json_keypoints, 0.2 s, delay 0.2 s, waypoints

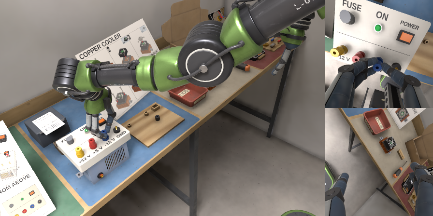R 491 -79 217, 57 14 -81, 80 -30 51, 126, tips 0 -75 146, 12 74 147, -12 74 147. L 580 571 147, -3 8 -100, 38 -92 -8, 7, tips 0 12 145, 12 -11 145, -12 -12 146. Base. Camera -30 727 703, 66 -41 -63, -57 -82 -7
{"right": {"points": [422.8, -96.3, 314.5, 432.5, -57.0, 180.0, 550.0, -100.9, 254.9], "thumb": [0.0, -74.9, 145.6], "index": [11.5, 73.7, 146.7], "middle": [-11.5, 73.7, 146.7]}, "left": {"points": [583.9, 562.2, 266.9, 584.9, 559.1, 146.2, 574.8, 583.6, 148.5], "thumb": [0.0, 12.1, 145.2], "index": [11.5, -11.2, 145.4], "middle": [-11.5, -11.9, 145.6]}, "base": [0.0, 0.0, 0.000]}

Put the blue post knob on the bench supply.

{"right": {"points": [422.6, -96.3, 314.4, 432.2, -57.2, 179.8, 549.6, -101.2, 254.7], "index": [11.5, 73.6, 146.8], "middle": [-11.5, 73.6, 146.8]}, "left": {"points": [605.2, 563.5, 263.1, 596.3, 566.6, 142.1, 563.8, 579.4, 150.2], "thumb": [0.0, 17.3, 145.6], "index": [11.5, -17.1, 145.4], "middle": [-11.5, -17.0, 145.8]}, "base": [-0.2, -0.1, 0.000]}
